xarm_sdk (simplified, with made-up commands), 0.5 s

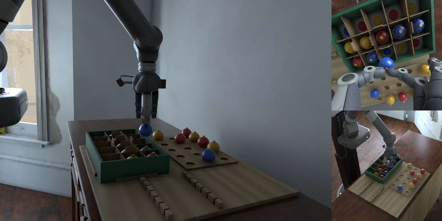R 541 -33 1088, 1 0 -100, 33 94 0, 3, tips 0 -15 158, 30 111 167, 0 11 160, -30 113 166. Base. Camera 261 -821 1277, 40 90 -17, 91 -40 5
arm.set_servo_cartesian([541.1, -33.4, 1088.5, -179.9, 0.6, 160.5])
arm.set_gripper_position(18)
arm.move_thumb(0.0, -15.4, 157.9)
arm.move_index(30.3, 110.9, 167.2)
arm.move_middle(0.0, 11.0, 159.9)
arm.move_ring(-30.3, 113.1, 166.5)
base.move(0.0, 0.0, 0.0)

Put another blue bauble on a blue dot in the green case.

arm.set_servo_cartesian([525.2, -25.6, 1030.9, -179.9, -0.1, 160.4])
arm.set_gripper_position(0)
arm.move_thumb(0.0, -13.6, 157.1)
arm.move_index(30.3, 111.0, 167.2)
arm.move_middle(0.0, 7.8, 158.4)
arm.move_ring(-30.3, 113.0, 166.6)
base.move(0.2, 0.0, 0.0)
